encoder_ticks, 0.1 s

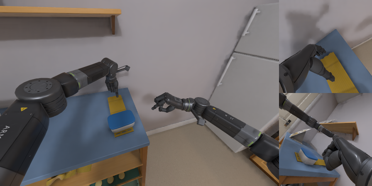R joints 71 41 -68 83 -15 50 89, 520 -29 974, 1 84 -54, 1 54 84, 0, tips 21 45 81, 18 48 125, 6 44 74, -10 40 67, -22 39 60. L joints 107 20 -105 44 86 -73 51, 702 227 930, -20 -10 -97, -88 -41 22, 93, tips 15 11 123, 21 -95 126, 4 -98 125, -13 -97 121, -28 -98 105. Torso joints 220. Base. Head 5 28. Camera 143 8 1324, 82 8 -57, 9 -100 -1
2853,2512,1272,2997,1876,2622,3056,0,21,45,81,18,48,125,6,44,74,-10,40,67,-22,39,60,3260,2274,859,2550,3027,1215,2628,93,15,11,123,21,-95,126,4,-98,125,-13,-97,121,-28,-98,105,220,0,0,2048,2107,2367

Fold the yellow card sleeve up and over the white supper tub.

2863,2449,1247,2994,1851,2565,3061,0,22,45,81,18,48,125,6,44,74,-10,40,67,-22,39,60,3225,2196,887,2345,3072,1182,2498,77,15,-1,124,21,-92,125,4,-90,125,-13,-92,121,-28,-97,106,220,0,0,2048,2107,2367
